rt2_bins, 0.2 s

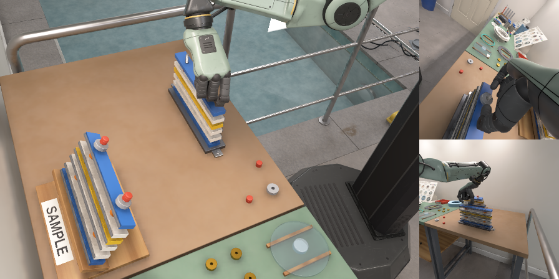R 644 2 154, 0 1 -100, -15 99 1, 25, tips 22 26 128, 22 87 130, 8 52 90, -14 48 80. Base. Camera 852 691 812, -20 -63 -75, -97 20 9

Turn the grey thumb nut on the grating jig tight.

0 129 128 121 127 128 132 200 128 128 128 128 128 128 128 128 128 128 128 128 128 128 128
